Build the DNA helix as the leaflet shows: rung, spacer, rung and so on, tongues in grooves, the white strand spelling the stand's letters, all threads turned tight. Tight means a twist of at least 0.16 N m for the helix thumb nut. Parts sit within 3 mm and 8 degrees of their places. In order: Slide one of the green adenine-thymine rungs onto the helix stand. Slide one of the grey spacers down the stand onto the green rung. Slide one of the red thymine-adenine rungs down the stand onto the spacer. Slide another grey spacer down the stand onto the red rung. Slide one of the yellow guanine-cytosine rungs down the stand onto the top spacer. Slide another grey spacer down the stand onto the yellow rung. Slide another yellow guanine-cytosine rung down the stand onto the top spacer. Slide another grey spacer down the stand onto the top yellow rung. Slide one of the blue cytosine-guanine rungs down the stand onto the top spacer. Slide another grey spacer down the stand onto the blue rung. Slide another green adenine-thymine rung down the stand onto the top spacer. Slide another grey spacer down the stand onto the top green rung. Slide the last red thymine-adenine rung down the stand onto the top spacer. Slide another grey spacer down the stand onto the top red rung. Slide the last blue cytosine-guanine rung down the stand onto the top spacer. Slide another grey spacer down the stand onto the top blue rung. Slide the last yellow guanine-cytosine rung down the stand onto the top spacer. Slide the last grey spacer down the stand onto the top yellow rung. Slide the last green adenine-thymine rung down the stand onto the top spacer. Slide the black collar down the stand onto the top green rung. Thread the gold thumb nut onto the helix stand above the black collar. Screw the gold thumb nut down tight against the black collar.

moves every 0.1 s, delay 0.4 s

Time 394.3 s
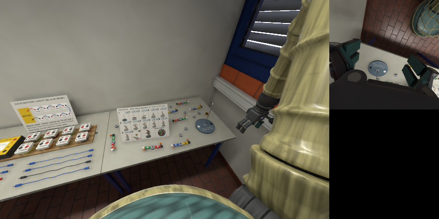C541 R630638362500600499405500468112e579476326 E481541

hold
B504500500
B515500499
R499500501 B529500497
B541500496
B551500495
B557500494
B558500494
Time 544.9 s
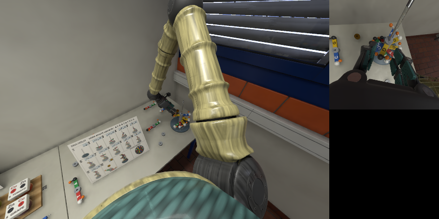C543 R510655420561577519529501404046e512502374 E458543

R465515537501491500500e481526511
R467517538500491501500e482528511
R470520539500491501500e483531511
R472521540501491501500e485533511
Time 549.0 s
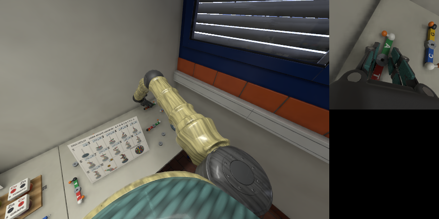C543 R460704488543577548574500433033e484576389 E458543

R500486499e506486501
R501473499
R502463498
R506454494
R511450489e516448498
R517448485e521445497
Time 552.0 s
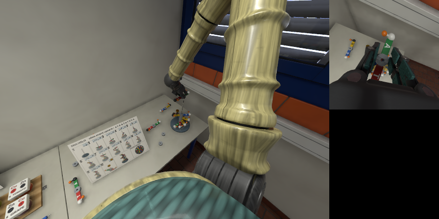C543 R536625422544576547573500432033e550476350 E458543

hold
hold
R499500499
hold
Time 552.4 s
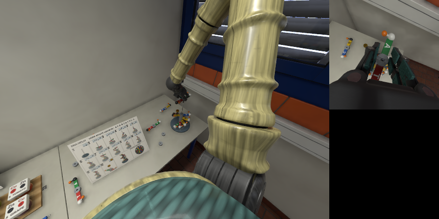C543 R538628421544576547573500432033e549477352 E458543

hold
hold
R500500500
R501501499
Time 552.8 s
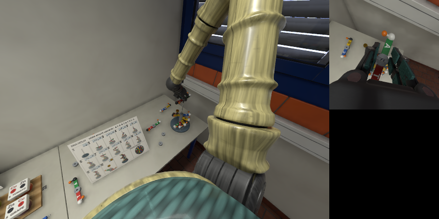C543 R537628421544576547573500432033e549477352 E458543

R502503499500499500500
R501505499
R500505499
R499505500
R499505500
R500504499e504504504
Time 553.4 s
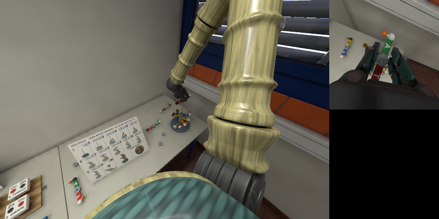C543 R538629421544576547574500432033e550478353 E458543

R500502499e505503502
Re502501500
hold
hold
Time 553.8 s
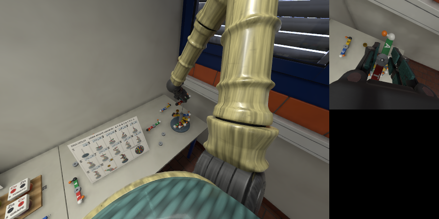C543 R538632421544576548574500432033e550480355 E458543

R500503499
R500507500
R500509500
R499510500
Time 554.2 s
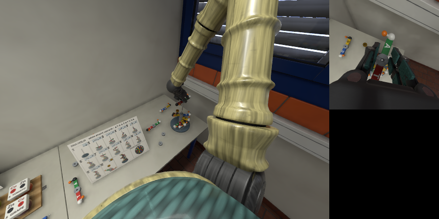C543 R538632421544576548574500432033e550480355 E458543

R499513499
R500518499e501514515
R500525500500500501500e501520520
R500532500e499524523
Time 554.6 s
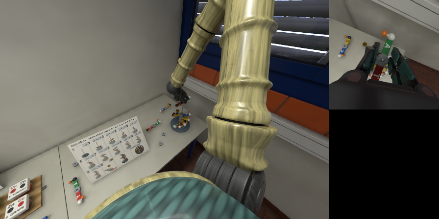C543 R538635421544576547574500432033e549482357 E458543

R500537500e498529526
R499538500e498532527
R499533499e498529523
R500527499e499524518
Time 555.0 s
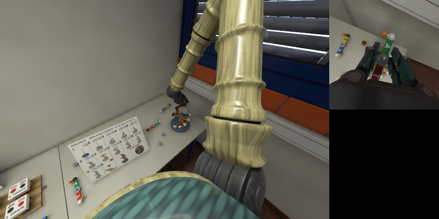C543 R538645421543577547573500432033e548490366 E458543

R500519499e500518512
R499513499e500512508
R500508499e500508505
R500505499e500504503
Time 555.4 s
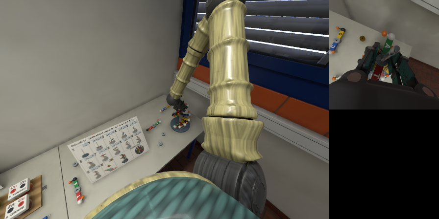C543 R538660421544577547573500432033e547503376 E458543

R500503499e500503502
R500502499e500503502
Re500502501
hold
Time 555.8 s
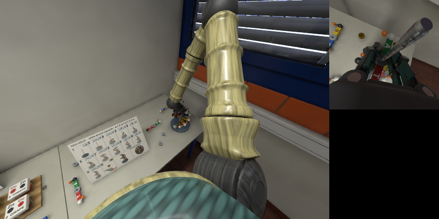C543 R538665421543577547574500432033e547506378 E458543

hold
hold
R500500500
hold
hold
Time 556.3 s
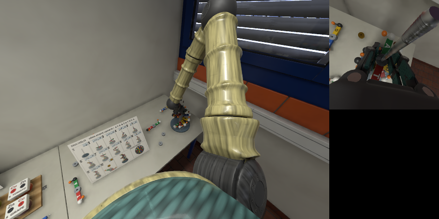C543 R538666421543577547574500432033e547507379 E458543

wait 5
R500500500500500500513
hold
hold
R499499499
R498498498
R495494494
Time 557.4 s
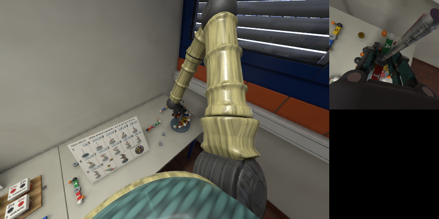C543 R539666421543577547574500432039e547507379 E458543

R490489489
R484481482
R479476477e489480486
R474477471e487481486
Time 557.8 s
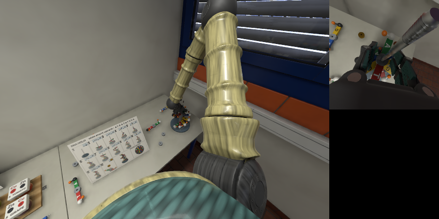C543 R538665420543577547574500432046e546506378 E458543

R471483467e481486489
R469497465e475497498
R469510464e469509507
R469520464e465519513
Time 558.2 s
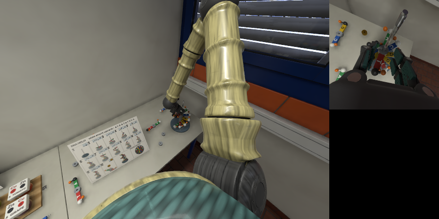C543 R531658413543577548574501432046e543500374 E458543

R470524465499499500500e462524514
R472527466499495500500e461527514
R472528467500491500500e460530514
R473530468500489500500e460534513
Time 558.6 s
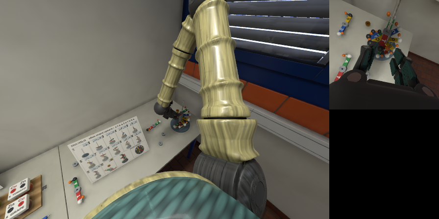C543 R516659396543577548574501432046e529500374 E458543

R473532469500488501500e458537511
R474533471499488501500e459540509
R476534472499488500500e459542507
R480533477500490500500
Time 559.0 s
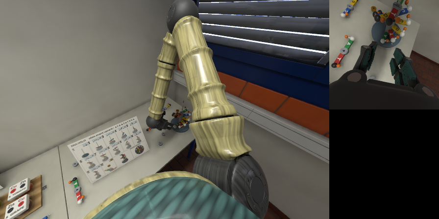C543 R505669383539576551579500439046e515510379 E458543

R485529484500492501500
R492523492499494501500
R497517497
R499510499
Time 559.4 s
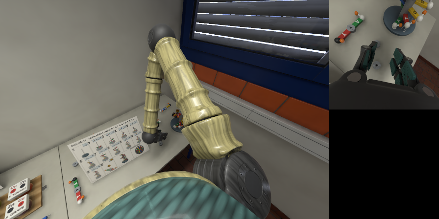C543 R493685370529576558589500455046e492531383 E458543

R499505500500499500500
hold
hold
hold
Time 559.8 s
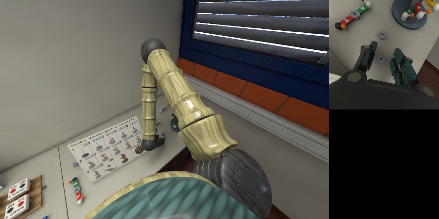C543 R491693368526577559592500460046e486539384 E458543

hold
R501507502e503509504
R503514505500501500500
R503517505
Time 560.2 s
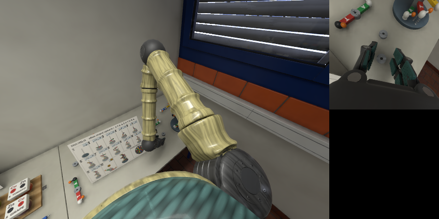C543 R491693368525577559592500461046e486540384 E458543

R502517503
R500514500
R499510500
R500506499
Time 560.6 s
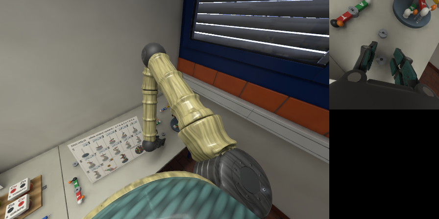C543 R492698370526577559592500460046e487543385 E458543

R500503500
R500501500
hold
hold
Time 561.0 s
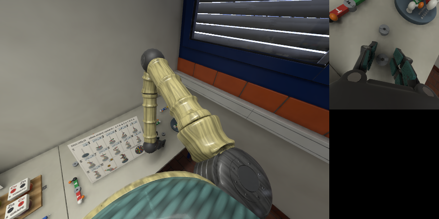C543 R492703370526577559592500460046e485550386 E458543

hold
R500500500500500500460
R500500500500500500460
R500500500500500500460
R500500500500500500468
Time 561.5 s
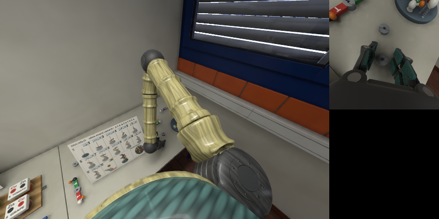C543 R492704370526577559592500460046e485550386 E458543

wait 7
R500494499
R500487499
R500477500500502500500e510477498
R501469500500504500500e515469497
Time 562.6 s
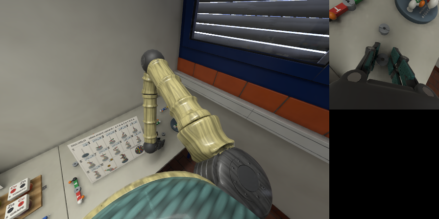C543 R492704370526577559592500460032e485550387 E458543

R503463502500510500500e519461495
R505460504500515500500e522458493
R506460507500518500500e526457492
R509461509500519499500e530460492
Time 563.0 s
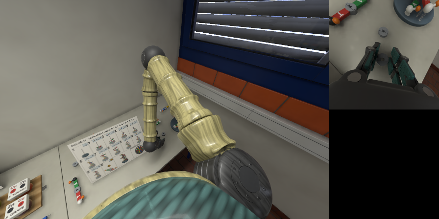C543 R492697370527577558591500458032e489541386 E458543

R511462512500519499500e533462492
R513463514500518499500e535465491
R514464515500518499500e537468491
R514465516500519500500e538471490
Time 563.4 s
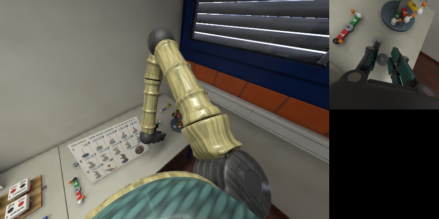C543 R495680372538577551579501439032e501522383 E458543

R515465517500519500500e538473489
R516466518500518499500e538478490
R517468519500518499500e538483491
R518469520500519499500e537485491
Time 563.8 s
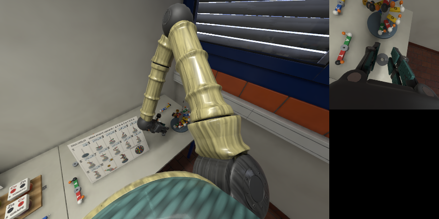C543 R500666377550577540563500422032e513511380 E458543

R519469521501519499500e535487491
R519470522501518499500e533489491
R520471522500518499500e531492491
R520473523500518499500e528494492
